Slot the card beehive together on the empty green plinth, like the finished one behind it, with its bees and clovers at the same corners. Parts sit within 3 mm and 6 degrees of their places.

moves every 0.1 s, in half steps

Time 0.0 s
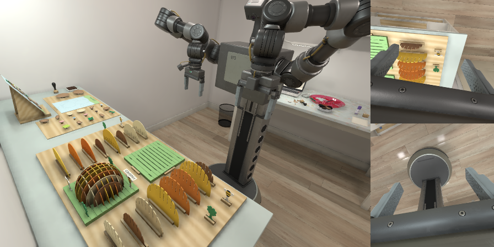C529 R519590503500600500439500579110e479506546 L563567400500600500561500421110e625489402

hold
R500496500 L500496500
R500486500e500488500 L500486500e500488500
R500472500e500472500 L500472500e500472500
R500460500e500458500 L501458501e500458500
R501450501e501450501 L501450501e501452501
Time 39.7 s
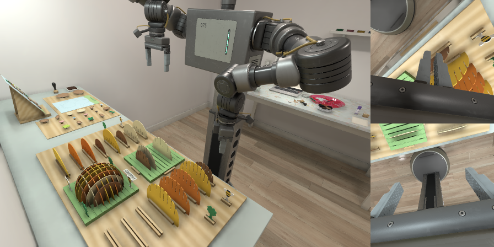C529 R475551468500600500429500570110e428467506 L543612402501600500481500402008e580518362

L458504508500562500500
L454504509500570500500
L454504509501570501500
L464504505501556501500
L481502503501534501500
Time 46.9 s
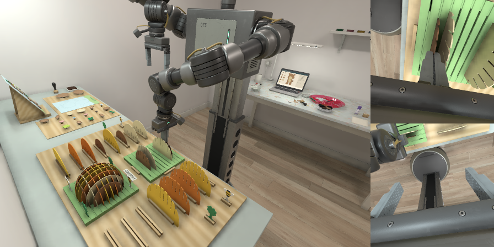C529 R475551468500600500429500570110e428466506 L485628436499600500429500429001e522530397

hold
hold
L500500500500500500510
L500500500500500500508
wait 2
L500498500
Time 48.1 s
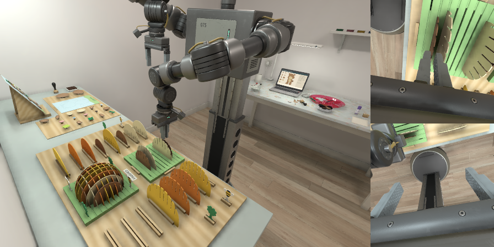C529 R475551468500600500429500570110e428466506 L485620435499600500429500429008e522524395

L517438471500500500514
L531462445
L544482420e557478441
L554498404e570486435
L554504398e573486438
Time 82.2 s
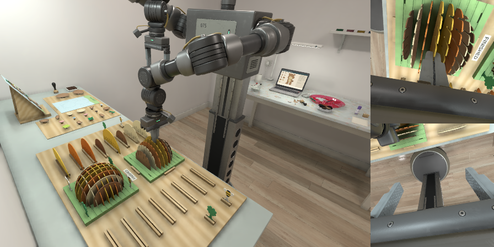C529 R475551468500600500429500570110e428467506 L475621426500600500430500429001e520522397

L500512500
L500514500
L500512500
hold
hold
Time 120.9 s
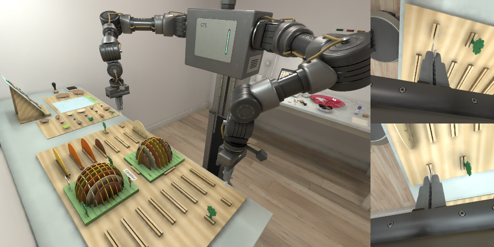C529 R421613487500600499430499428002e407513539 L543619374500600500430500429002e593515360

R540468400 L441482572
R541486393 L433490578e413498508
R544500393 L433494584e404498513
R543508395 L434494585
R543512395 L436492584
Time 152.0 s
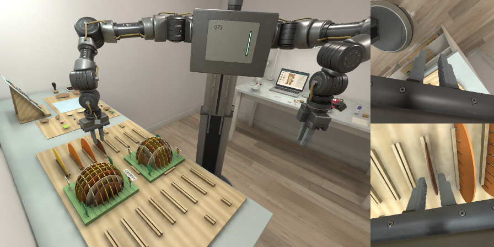C529 R408632437500600500430500429022e401520482 L612591391500600500487500401022e666497404

hold
R500498500500500500478
hold
R500500500
hold
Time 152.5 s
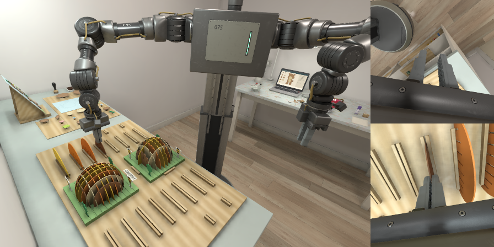C529 R408632437500600500430500429002e401520482 L612591391500600500487500401022e666497404

hold
hold
R500486500
R500470500
R501438499
R504414499
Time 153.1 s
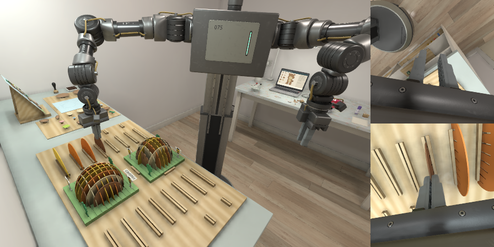C529 R408624437500600499430500429002e401518485 L612591391500600500487500401022e666497404

R520396495
R537394491500496500500
R558406483500474500500
R574422477503450500500e506468471
R592442471503432500500e513466443
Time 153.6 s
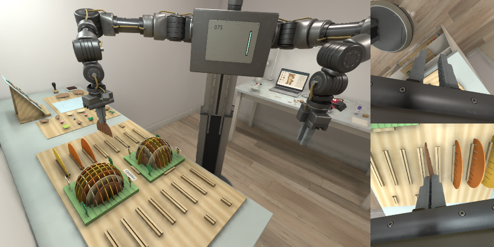C529 R420602434500600499447499415002e400511487 L612591391500600500487500401022e666497404

R604456466503428500500
R612472467500428500500
R615482464500432500500
R617488466500434500500
R618492464501434499500e548484395
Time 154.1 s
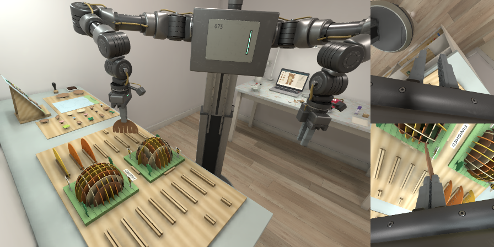C529 R444596426499600500496499400002e406506467 L612591391500600500487500401022e666497404

R618494464501432499500e560486393
R617494463501432499500e568486393
R615492464500432500500e574488399
R615494464499434499500e581490404
R604508469499438499500
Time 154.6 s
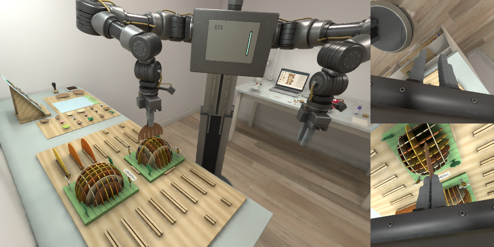C529 R475595416500600500556500417002e423502442 L612591391500600500487500401022e666497404

R586522474499446499500
R555548483500466500500
R529564490
R509562498500498500500
R500544500
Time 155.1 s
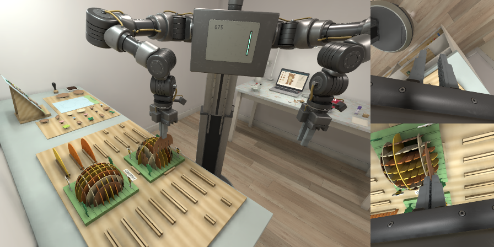C529 R485607413500600500571500430002e434510431 L612591391500600500487500401022e666497404

R499522501
R499508501
hold
hold
hold
R500504500
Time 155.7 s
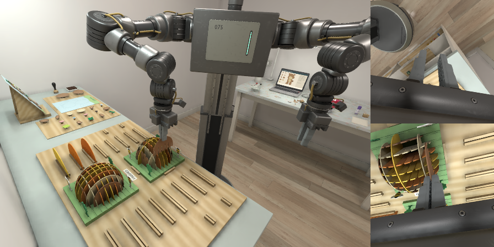C529 R485609413500600500571500430002e434513431 L612591391500600500487500401022e666497404

R500510503
R500520503
R501526501
R501532499
R500532500
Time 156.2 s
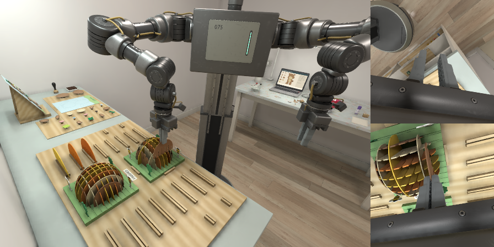C529 R485613413500600500571500430002e435516430 L612591391500600500487500401022e666497404

R500528500e501514499
R500526500e501512499
R500522500e506514497
R499520501e504514499
R500518500
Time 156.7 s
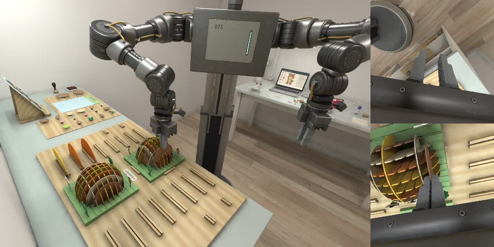C529 R485619413500600500571500430002e435520430 L612591391500600500487500401022e666497404

R500516500
R500510500
hold
R499502501
hold
hold
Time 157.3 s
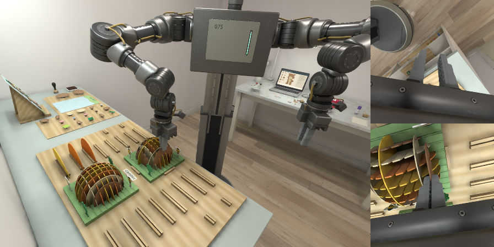C529 R485621413500600499571500430002e436521430 L612591391500600500487500401022e666497404

R499502501501500499510
R499502501501500499507
hold
R501500501
R503488500
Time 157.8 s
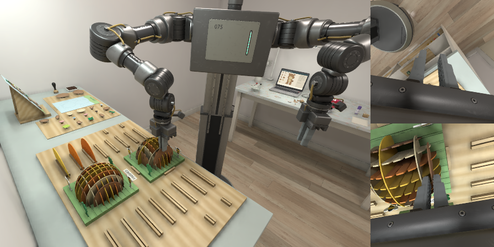C529 R485622414500600500571500430007e435521430 L612591391500600500487500401022e666497404

R501470499
R505464493
R513478488
R515498487
R510516491
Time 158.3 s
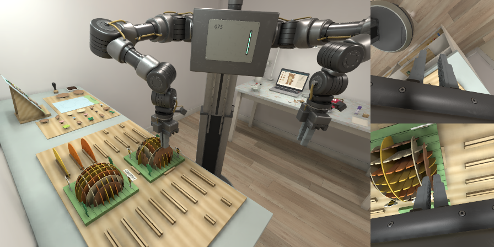C529 R487617412500600500571500430007e437518429 L612591391500600500487500401022e666497404

R502524496
R500528500
R499528501
R499532501
R500528500
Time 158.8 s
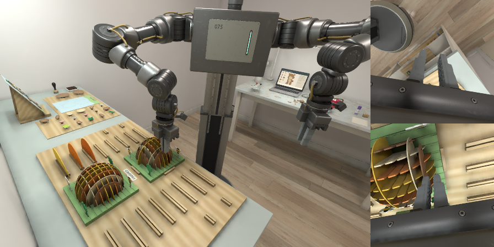C529 R487622411500600500571500430007e438523429 L612591391500600500487500401022e666497404

R500524500
R500516500
hold
hold
R500492500
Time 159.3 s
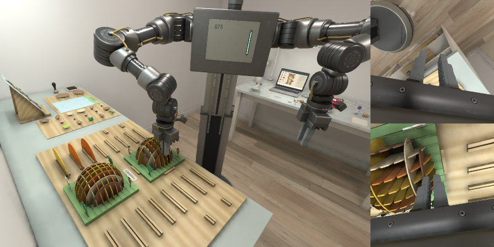C529 R487625411500600500571500430007e438525429 L612591391500600500487500401022e666497404

R500476500
R497450500e494462500
R491434502499502501500e487448504
R475436509500514500500e472450517
R451450514500528500515
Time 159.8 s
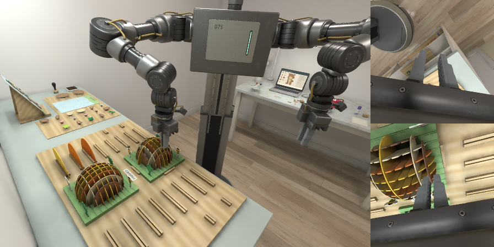C529 R486614412500600499569500428007e435516430 L612591391500600500487500401022e666497404

R422476521500542500500
R398494524500554500500
R386506529500558500500
R385508530500560500500
R386508532500560500500e434498588
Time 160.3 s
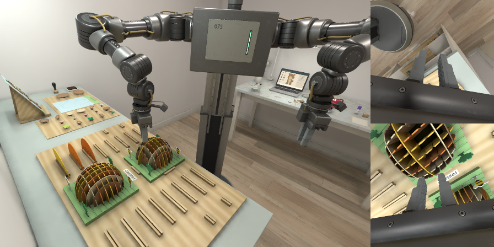C529 R465612417500600499538499407022e418515447 L612591391500600500487500401022e666497404

R389508529500562500500
R388506528500560500500
R388508528500560500500
R386508529500560500500
R386508529501562501500
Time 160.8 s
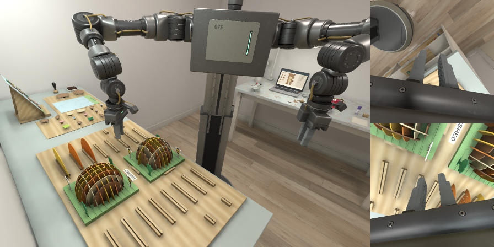C529 R435614424500600499482500402022e405515469 L612591391500600500487500401022e666497404

R386508529501560501500
R389508529500560500500e480498558
R395508527500556500500
R407506522500550500500
R430504517500538500500
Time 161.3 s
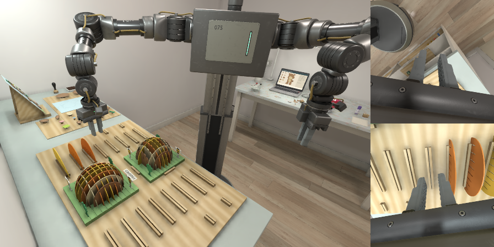C529 R412616431501600500441500419022e401515483 L612591391500600500487500401022e666497404

R454502512499524501500
R478500506500512503500
hold
hold
hold
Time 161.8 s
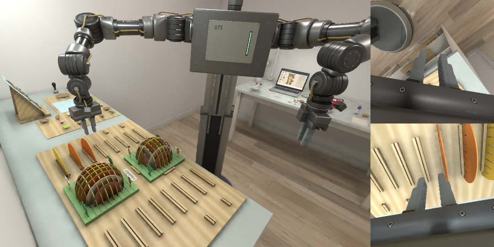C529 R403616433500600500430500429022e401516485 L612591391500600500487500401022e666497404

hold
R493504493
R487508485
R476516476
R472524471
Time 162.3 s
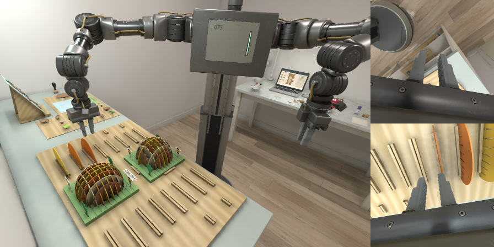C529 R401618430500600500430500429022e401516482 L612591391500600500487500401022e666497404

R479540479
R491550490
R499548499
R500534500
R500518500499500499500
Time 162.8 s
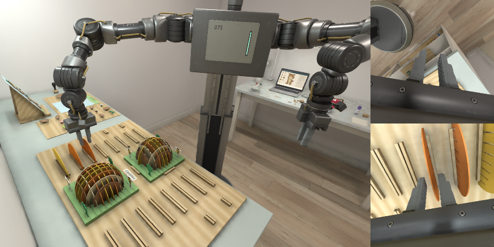C529 R398628427500600500430500429022e403521476 L612591391500600500487500401022e666497404

hold
hold
R501498501500500500478
hold
hold
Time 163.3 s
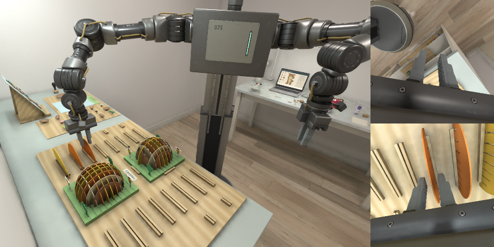C529 R398628427500600500430500429021e403521476 L612591391500600500487500401022e666497404

hold
hold
R500500500
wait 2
R500488500
R500474500
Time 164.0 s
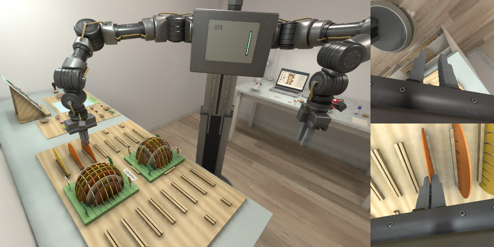C529 R398628427500600500430500429002e403521476 L612591391500600500487500401022e666497404

R500448500
R504428502500498500500e490466519
R517418501500490500500e492462524
R537426502500478500500e492466518
R565440501500460500500
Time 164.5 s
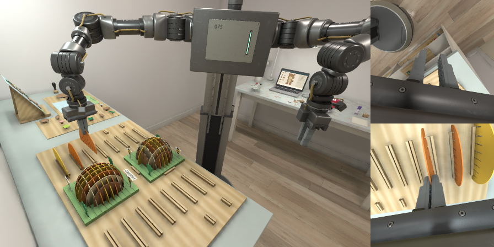C529 R400614427500600500433500426002e401514481 L612591391500600500487500401022e666497404

R591454502500444500500
R606462502500432500500
R610468503500430500500
R609468502500430500500
R609470502500430500500e514482458
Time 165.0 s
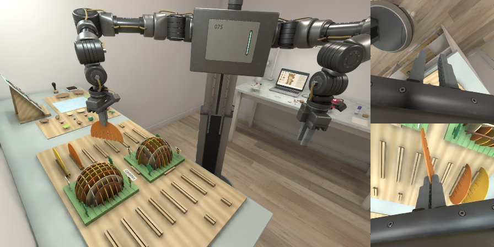C529 R422603428500600499476499403002e402511479 L612591391500600500487500401022e666497404

R609470502501430499500e519476446
R610470503501430499500
R610470503501432499500
R610470503500432500500e540468422
R607472503500432500500e544458418
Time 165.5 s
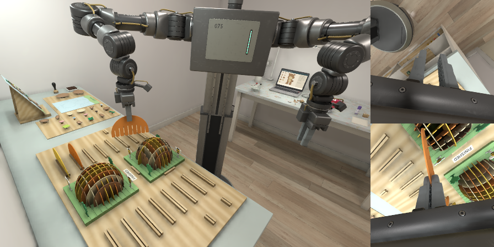C529 R451595429500600499539499408002e408505464 L612591391500600500487500401022e666497404

R599480503500436500500
R582500502501448499500
R558520502501464499500
R531530502501480499500
R511530501
